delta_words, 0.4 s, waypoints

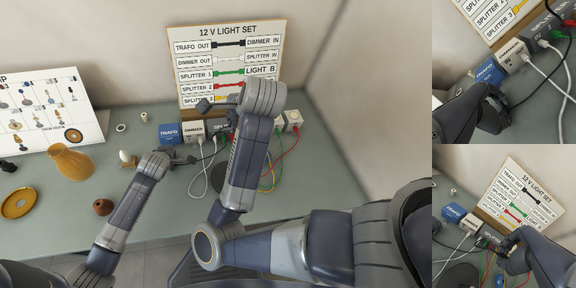R 52 445 364, 0 100 0, -11 0 99, 6, tips 15 35 124, 24 54 125, 7 57 126, -10 42 56, -22 42 51. L -169 674 347, 0 100 0, 15 0 -99, 21, tips 15 -30 124, 23 -66 125, 6 -66 125, -10 -40 66, -21 -39 59. Base. Camera 689, 0 84 55, 100 0 0

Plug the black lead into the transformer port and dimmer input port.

R near 1 close 6t502517494i498494497m499491496r500500500l500500500 L down 3 close 9t500496500i500506500m500507500r500500500l500500500 B500500500
